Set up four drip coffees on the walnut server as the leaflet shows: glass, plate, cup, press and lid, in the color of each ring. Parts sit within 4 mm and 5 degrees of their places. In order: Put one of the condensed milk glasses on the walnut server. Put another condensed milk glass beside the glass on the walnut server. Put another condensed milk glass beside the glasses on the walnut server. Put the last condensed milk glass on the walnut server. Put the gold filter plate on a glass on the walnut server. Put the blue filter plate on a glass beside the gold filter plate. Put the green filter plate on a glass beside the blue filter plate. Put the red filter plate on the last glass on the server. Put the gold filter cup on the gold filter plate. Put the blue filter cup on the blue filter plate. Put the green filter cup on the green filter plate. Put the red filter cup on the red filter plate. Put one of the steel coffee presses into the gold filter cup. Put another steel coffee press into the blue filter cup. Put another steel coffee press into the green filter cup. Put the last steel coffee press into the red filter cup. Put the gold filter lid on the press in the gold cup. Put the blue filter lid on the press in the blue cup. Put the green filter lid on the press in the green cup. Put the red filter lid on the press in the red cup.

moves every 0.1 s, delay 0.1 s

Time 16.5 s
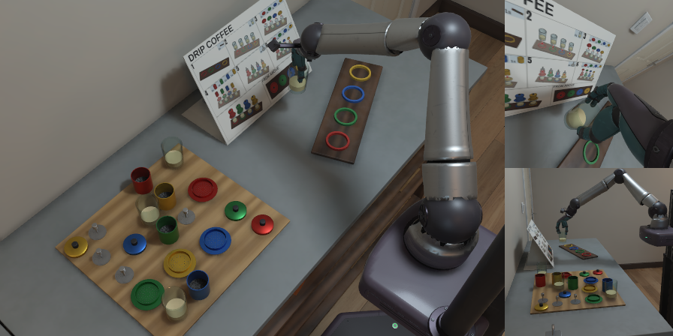C553 R537782554500600500496500600051t515514625i524580625m506580625r490543556l478542551e597687472

R561500544500508500500e525518511
R561499544500508500500e524520511
R561500544501507500500e523523512
R561500543501507500500e522526513
R561501543501506500500
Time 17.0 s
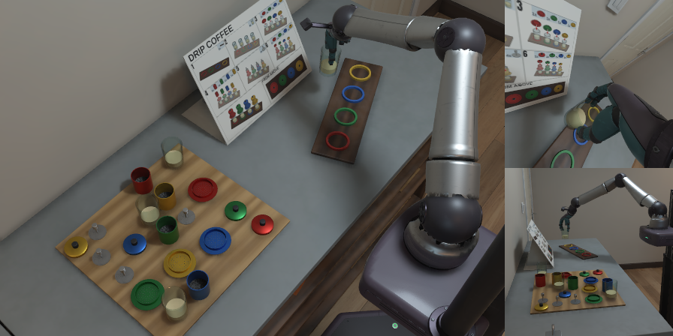C553 R559782571500600500506500600051t515514625i524580625m506580625r490543556l478542551e605693476

R559503542501506500500
R556505540501505500500
R548508534500504500500
R539512528500503500500
R528514519
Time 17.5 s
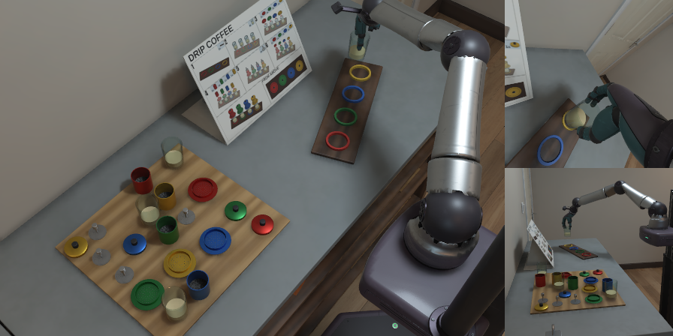C553 R583785590500600500514500599051t515514625i524580625m506580625r490543556l478542551e612708482

R516513510
R507509503
R502505500
hold
hold
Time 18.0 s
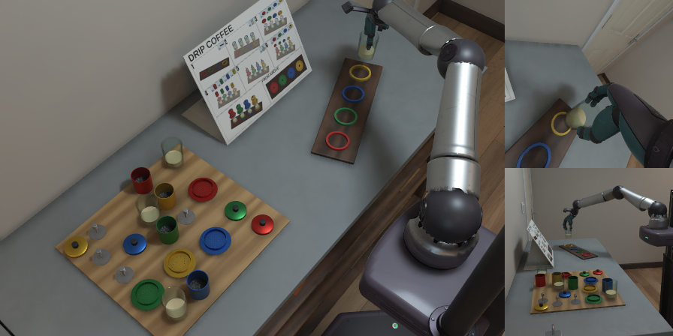C553 R588789594500600500515500599051t515514625i524580625m506580625r490543556l478542551e613713484

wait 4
R500498498
R499498497
hold
Rt502521496i500490499m499489497
hold
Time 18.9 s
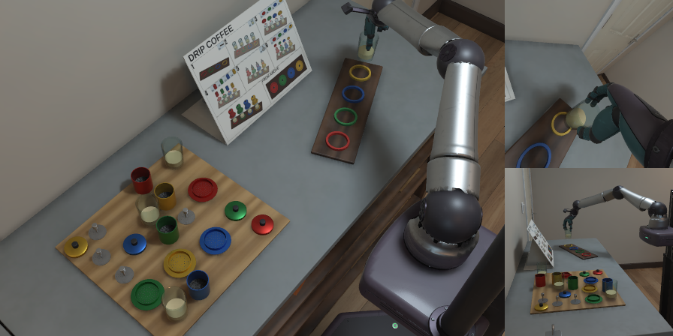C553 R588790593500600500515500599051t515514625i524580625m506580625r490543556l478542551e612713484

hold
R499502498
R499506498
R498515497e501510503
R497522497
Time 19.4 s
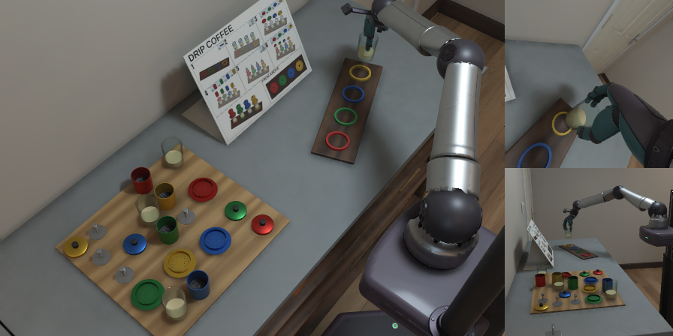C553 R588791593500600500515500599051t516514624i524580625m506580625r490543556l478542551e612714484

R497526497
R498524497
R498519498
R499513498
hold
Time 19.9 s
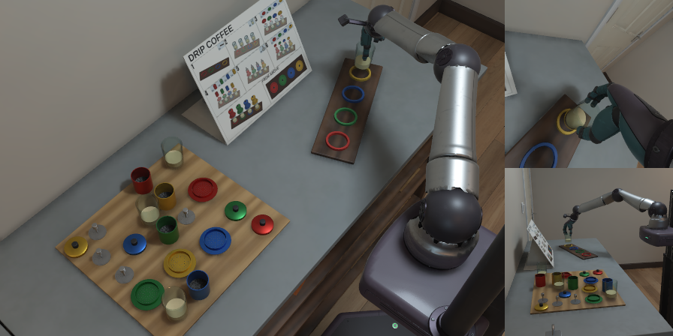C553 R587801593500600500515500599051t516514624i524580625m506580625r490543556l478542551e612719486

hold
hold
hold
R500499498
R500500498
R500502497
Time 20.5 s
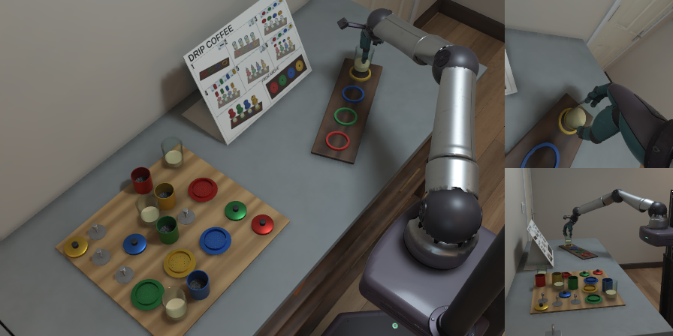C553 R587802593500600500515500599051t516514624i524580625m506580625r490543556l478542551e612719486

R500503497
R500504497
R500505498
R500505498
R500505499
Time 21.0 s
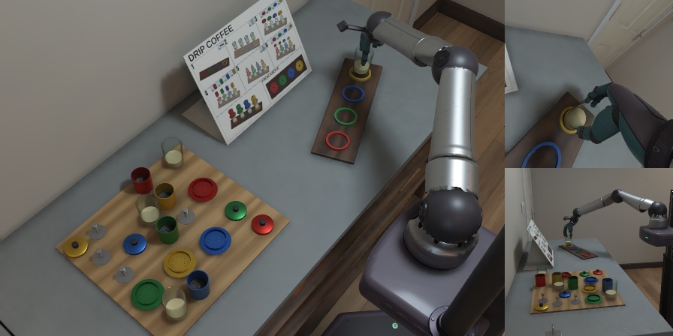C553 R587805592500600500515500599051t516514624i524580625m506580625r490543556l478542551e611720486

R500504499t500521496i499490499m501490498
R500504499
R500504499
hold
hold
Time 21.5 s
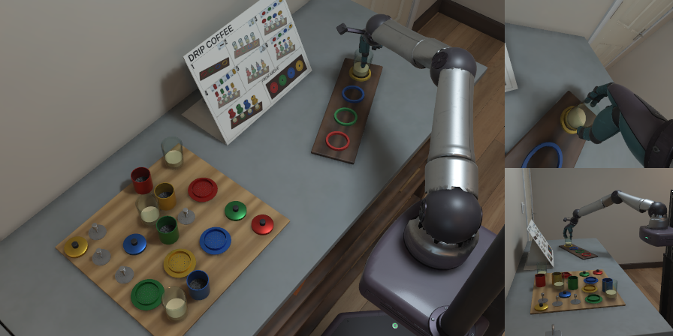C553 R587807593500600500515500599051t515514624i524580625m507580625r490543556l478542551e611721486

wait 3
R501500498
hold
hold
Rt501511499i499495500m500495499
Rt500499500i500499500m500499500
Rt500498500i500502500m500502500
Rt500496500i500504500m500504500
R500499498t500491500i500510500m500510500r500499502l500499501
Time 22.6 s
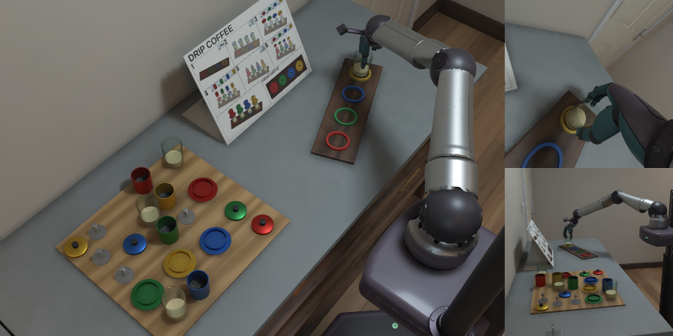C553 R587807592500600500515500599056t515512624i524583626m507582625r490543556l478542551e611721486

Rm500508500r500498506l501498505
Rt500495500i499504500m500504500r500499504l500498503
Rr500499503l501498505
Rr500499505l500500503
Ri500499500
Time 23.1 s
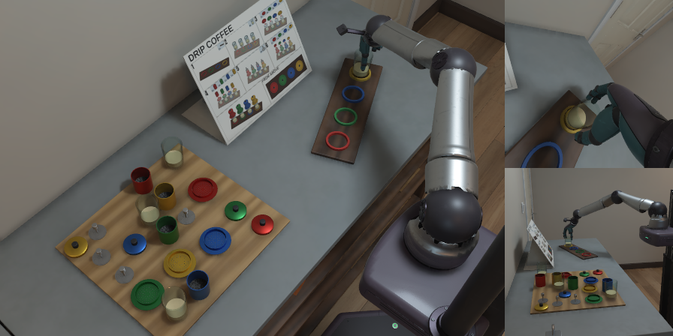C553 R587807592500600500515500599071t515504624i524590626m507589626r490540562l478540557e611721486

R500498499r500500504l500500502
hold
hold
Rl501500501
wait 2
R500493498t500499500i500501500m500501500l500499501
R500486498
R500472498
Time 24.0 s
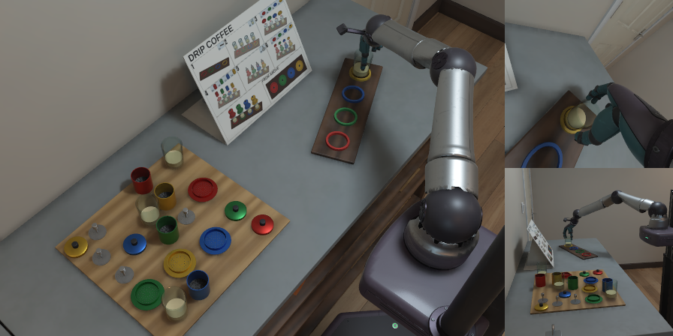C553 R587806592500600500515500599071t515504624i524590626m507590626r490540566l479539560e611720486

R498461497e505480494
R489455490500498500500
R478456480500497500500
R465464468500495500500
R455471460500494500500
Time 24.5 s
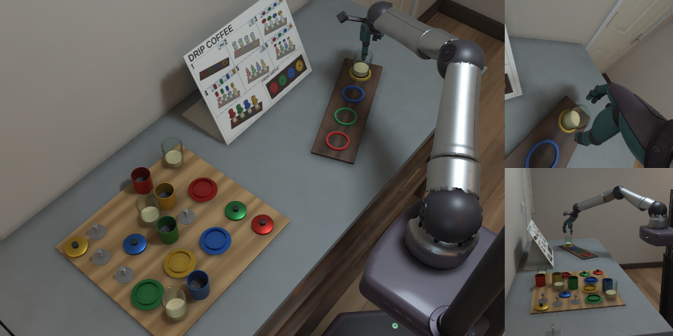C553 R583792589500600500514500599072t515503624i524590626m507590625r490540566l478539560e612708482

R448479454500492500500e490460483
R445485453500491500500e488465484
R443489452500489500500e486470485
R443491453500489500500e484474487
R442493453499488500500
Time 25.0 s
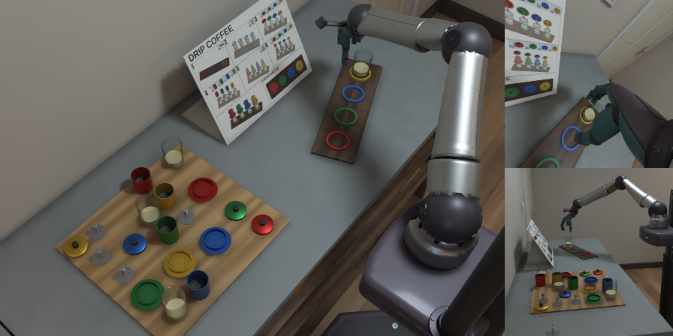C553 R564785573500600501503499600072t515503624i524590626m507590625r490540566l478539560e608695477

R441493454499487500500
R440493455499487500500
R440493456500486500500e480487492
R439493456500486500500e481490493
R439493457500486500500e481493495
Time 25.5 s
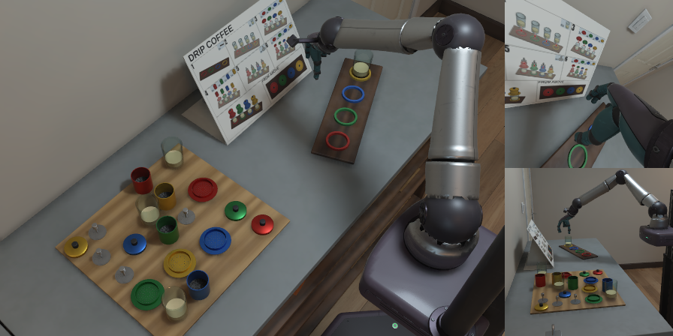C553 R540782555500600500486500599072t515503624i524590626m507590625r490540566l478539560e600687472

R439493458500485500500
R438493459500485500500
R437493460500485500500
R437493460500485500500e475503500
R437493461500486500500
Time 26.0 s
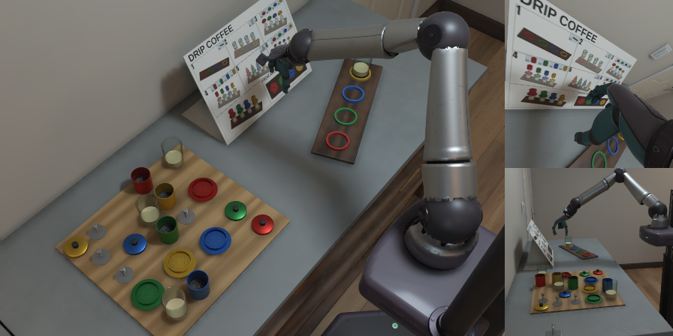C553 R513779537501600501464500593072t515503624i524590626m507590625r490540566l478539560e589684470

R437494462499486501500
R436493463500486501500
R436493464500486501500e469513503
R435493464500487500500e467515502
R435494465500488500500e464518502
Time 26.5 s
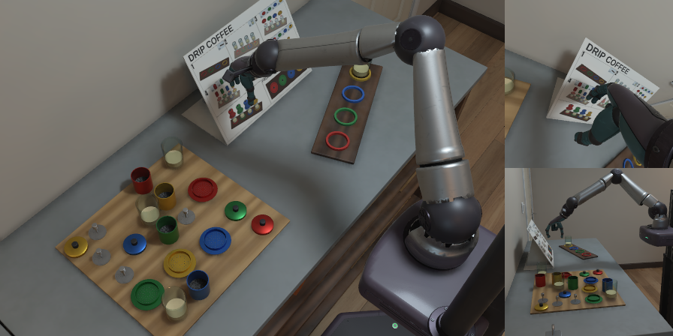C553 R487777522500600500446500584072t515503624i524590626m507590625r490540566l478539560e577688470

R434494466500488500500
R435495467500489500500
R434497468500490500500
R435500469500491501500e453528494
R440508472500492501500
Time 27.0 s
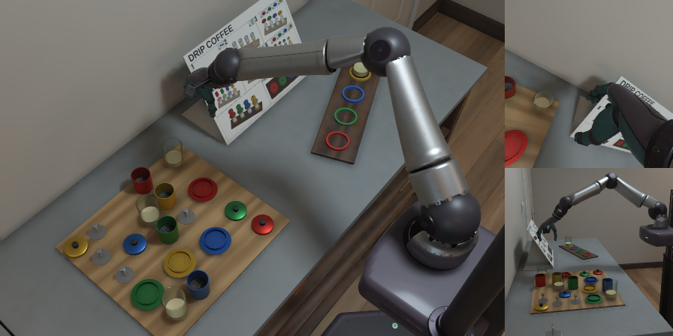C553 R460775509501600500434500575072t515503624i524590626m507590625r490540566l478539560e560696469

R448515477500494501500
R464522484500496500500
R479527490
R491525495
R498519498
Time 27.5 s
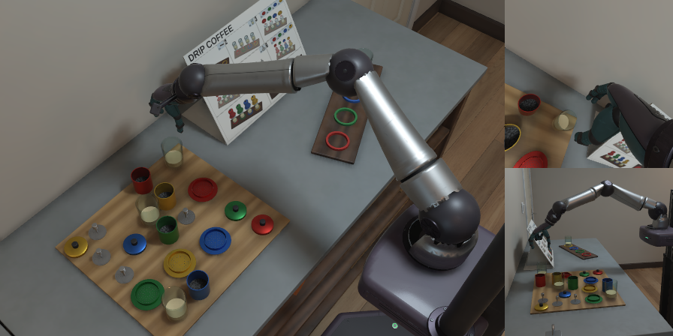C553 R443783501501600500429501570072t515503624i524590626m507590625r490540566l478539560e548706466

hold
R501504500
hold
hold
hold
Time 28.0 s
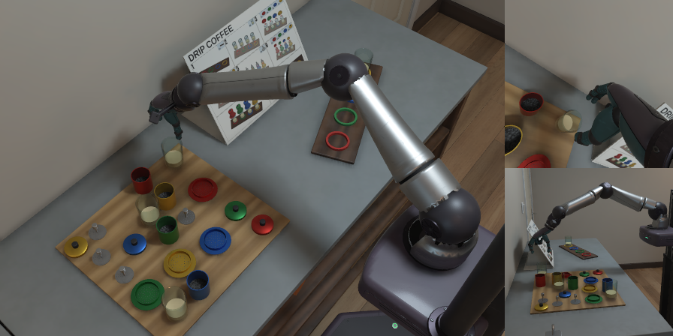C553 R442787501501600500429500570072t515503624i524590626m507590625r490540566l478539560e547708466

hold
hold
R502499501
R503500501
hold
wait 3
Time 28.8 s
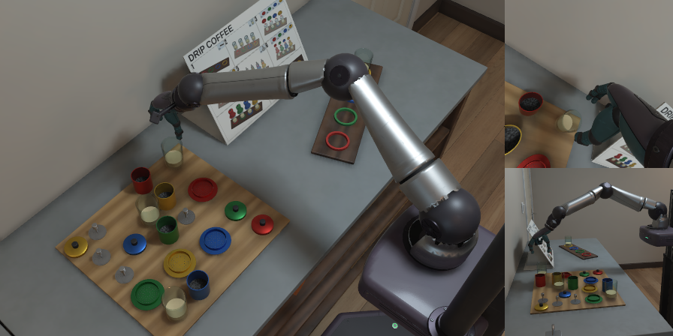C553 R442787501501600500429500570072t515503624i524590626m507590625r490540566l478539560e547708466

R502502500
R502507500
R502515499e498510503
R502522499
R502525499
R502524500
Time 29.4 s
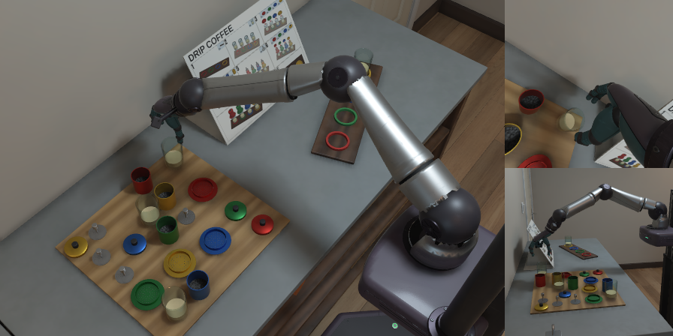C553 R443793501501600500429500570072t515503624i524590626m507590625r490540566l478539560e546711467

R502519499
R502513499
R501507499
hold
hold
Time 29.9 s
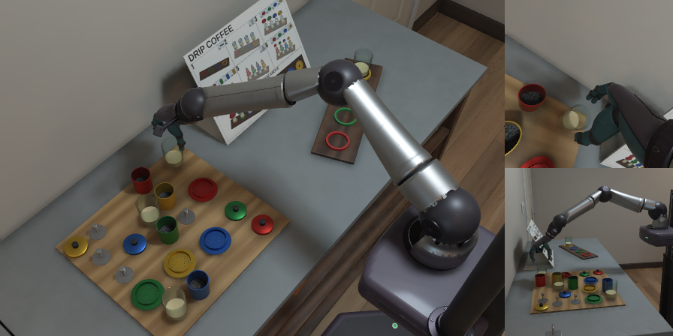C553 R443799501501600500429500570072t515503624i524590626m507590625r490540566l478539560e545713467

hold
hold
R501504500
R501509500500500501500
R501517499
R501522499
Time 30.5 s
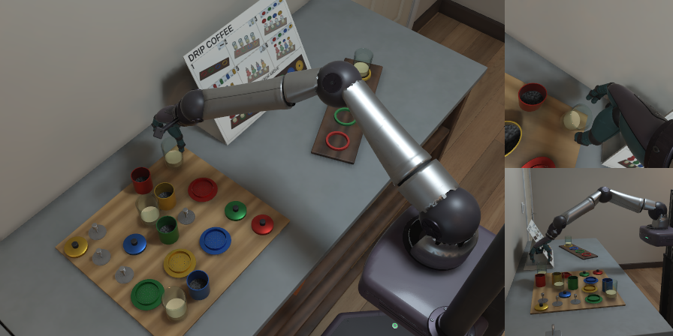C553 R443801501500600500429500570072t515503624i524590626m507590625r490540566l478539560e545714467

R501521499
R501516500
R501509500
hold
hold
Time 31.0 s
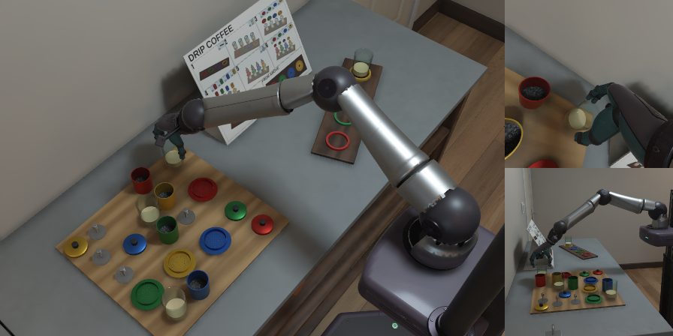C553 R443808501500600500429500570072t515503624i524590626m507590625r490540566l478539560e543717467

hold
Rt500505500i500496500m499495500
R501500500
Rt500505500i500496500m500495500
Rt500504500i500496500m500495500
Rt500504500i500496500m500495500
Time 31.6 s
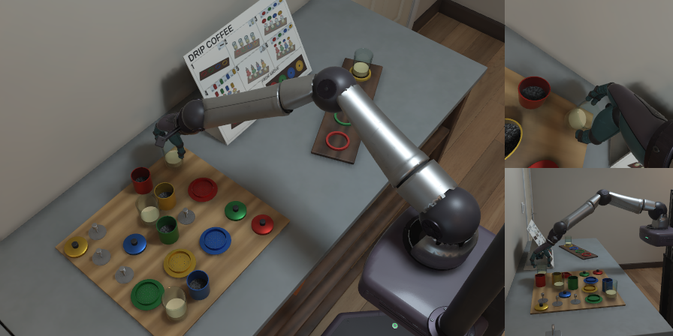C553 R442808501500600500429500570061t515509624i524585626m506584626r490540566l478539560e543718467

Rt500504500i500496500m500495500
R502499500t500504500i500496500m500495500
Rt500499500i500495500m500499500
Ri500495500
Rt500503500i500499500m500498499
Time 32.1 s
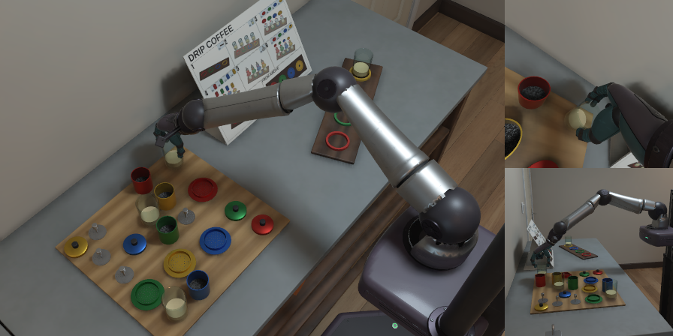C553 R443808501500600500429500570055t515510624i524580626m506581626r490540566l478539560e543717467

Rt500513499i500497499m500494498r500500498l501501498
Rt501520498i499494499m500491498r500500497
Rt501521497i499491499m500490498l501500497
Rt501521497i499489499m500488498r500500497l501500497
R501496500r500500497e501503502
R501490500r500500497l500500498e502500502
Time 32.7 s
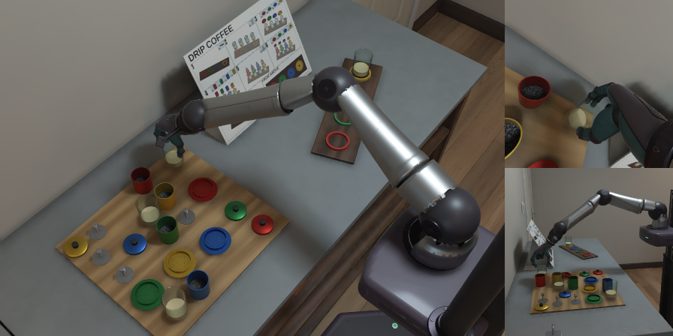C553 R443808501500600500429500570051t515513624i524579625m506579625r490540562l479539556e543718467

R501479500t501521497r500500497l500500498e505493501
R501464499e507484500
R504453500r500501497l500501498e511476499
R509448501e514473500
R521453504500501500500e522470503
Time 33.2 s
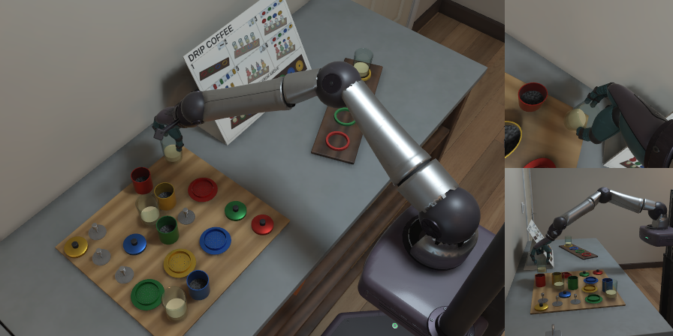C553 R443799501500600500429500570051t516513625i524579625m506579625r490540559l479540553e545713468

R538463510500503500500r500501499l500501498e533466506
R554475516500505500500e542465508
R566486520500506500500e546466508
R571495522500508500500r499501499e546469506
R573501523500509499500e545473504
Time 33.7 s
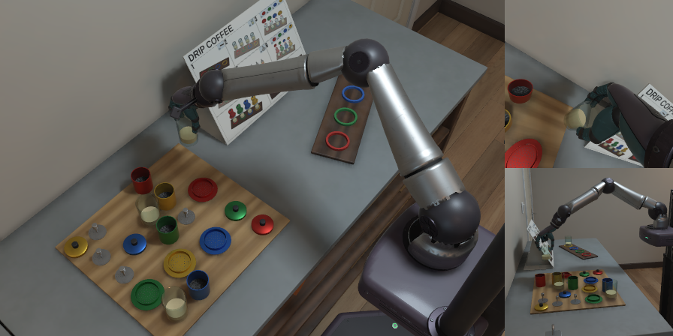C553 R460785507499600501433499574051t516513625i524579625m506579625r490542557l478541551e563696470

R573504524500510499500
R572506525500510500500
R572506526499510500500
R571507527499511500500e536485499
R571507529499512500500e534489500
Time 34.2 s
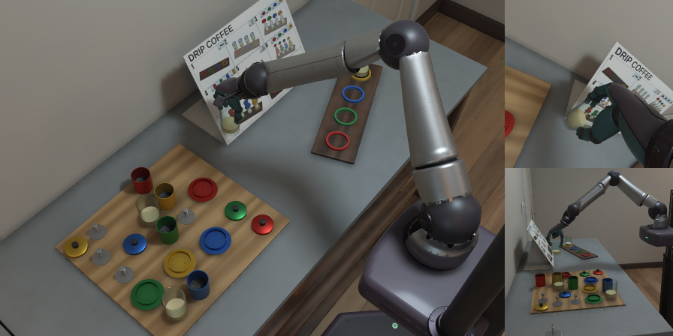C553 R489787517499600501443499582051t516513625i524579625m506579625r490542556l478541551e579687470

R570507530500512500500e533491499
R570507531500512499500e531493499
R569506531500512499500e529495500
R568506532500512499500e528497501
R568507534500512500500e528500502
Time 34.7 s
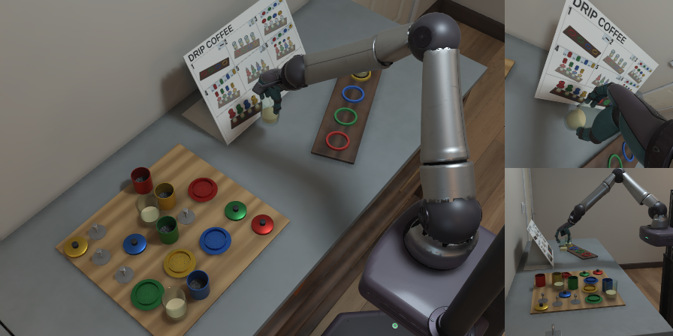C553 R517791530500600500458500591051t516513625i524579625m506579625r490542556l478541551e592684470

R567507535500512500500e528503503
R567507536500512500500e528505504
R566506537500511500500e528508505
R566506538500511500500e528511506
R565506539501510500500e529514507
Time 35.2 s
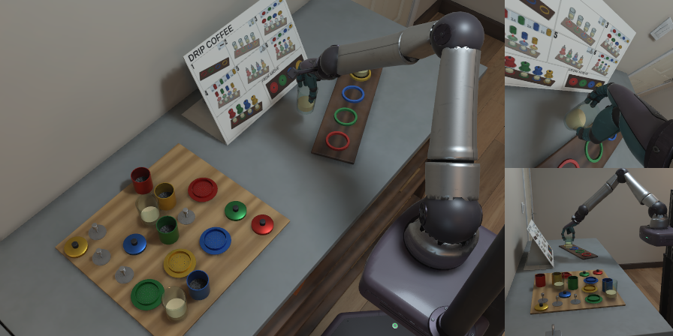C553 R543794545500600500473500596051t516513625i524579625m506579625r490542556l478541551e603686471

R564507540501510500500e531518508
R562508539501509500500
R558509538500508500500
R551509534500506500500
R542510528500505500500
